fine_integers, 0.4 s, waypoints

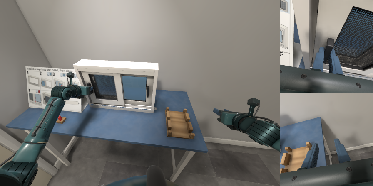R 525 -352 176, 88 -2 -48, -2 -100 -1, 39. L 625 396 183, 87 -2 -49, -2 -100 1, 13. Base. Head 7 38. Camera 116 10 575, 78 9 -61, 12 -99 0
52463,-35245,17622,26991,-364,15964,3868,62499,39574,18335,26942,-182,15782,1257,0,0,0,1192,6600

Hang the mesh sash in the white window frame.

52437,-35248,17637,26989,-365,15971,3868,62504,39973,17351,26874,-114,15759,0,0,11,0,1186,6600
